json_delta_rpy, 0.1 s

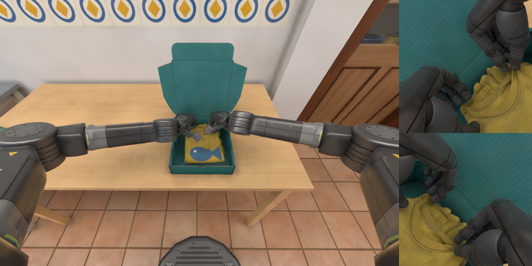R 576 -63 54, 19 11 -98, 92 34 22, 0, tips 15 37 126, 23 50 126, 1 51 127, -12 47 122, -28 49 109. L 574 36 51, 28 -12 -95, -89 34 -30, 34, tips 15 -22 125, 21 -71 125, 4 -71 125, -13 -72 122, -28 -74 109. Base. Head 0 46. Camera 97 0 572, 66 0 -75, 0 -100 0

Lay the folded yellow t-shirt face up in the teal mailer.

{"right": {"position": {"x": 2.2, "y": -0.1, "z": 1.5}, "rotation": {"roll": 0.0, "pitch": -1.0, "yaw": -0.2}}, "left": {"position": {"x": 1.1, "y": -0.1, "z": -0.5}, "rotation": {"roll": 0.0, "pitch": -0.7, "yaw": 0.0}}}
